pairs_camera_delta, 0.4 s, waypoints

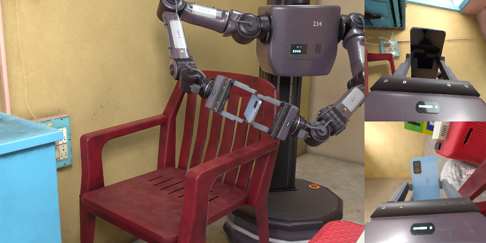R 199 -49 1358, 83 41 -38, -36 91 18, 88. L 228 -37 1361, -93 -37 -4, 37 -91 -19, 75. Camera 1056, 0 -97 -24

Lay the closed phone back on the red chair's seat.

R: position x=+2 y=+3 z=-13 rotation rx=-0.1 ry=+0.1 rz=+0.0 | L: position x=+0 y=-1 z=+0 rotation rx=+0.0 ry=+0.0 rz=+0.1 grip=-10
